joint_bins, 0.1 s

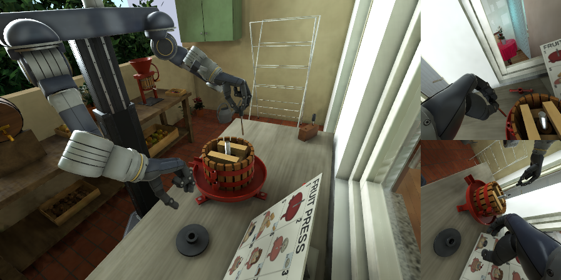R joints 2 35 11 83 41 -108 -105, 534 -145 193, 41 12 -91, -21 98 4, 39, tips 15 20 124, 24 74 125, 7 74 125, -10 40 66, -21 39 59. L joints 59 51 -83 130 8 -97 78, 469 208 286, 37 -9 -93, -82 -49 -28, 7, tips 15 -34 124, 24 -54 125, 6 -57 125, -10 -43 56, -22 -42 51. Torso joints 660. Base. Camera 841 -332 563, -60 60 -53, 74 66 -8

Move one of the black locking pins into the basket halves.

128 128 128 128 128 128 128 105 128 128 128 128 128 128 128 128 128 128 128 128 128 128 128 127 128 128 128 127 128 128 0 128 128 128 128 128 128 128 128 128 128 128 128 128 128 128 128 128 128 128
